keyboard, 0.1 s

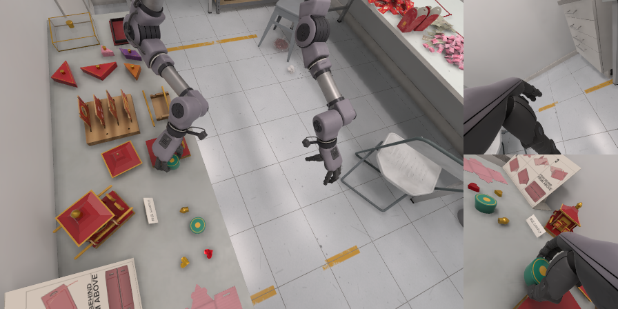R -141 718 298, 0 100 0, -64 0 -77, 47, tips 15 15 125, 23 76 125, 5 78 126, -12 41 58, -27 39 53. L 427 755 302, 0 100 0, -58 0 82, 96, tips 15 12 123, 26 -105 124, 5 -106 125, -16 -106 122, -40 -102 103. Base. Camera 1570, 9 90 42, 99 -10 0

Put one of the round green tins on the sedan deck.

R> a11 r1 w17 x15 middle 0 1 0 ring 0 0 2
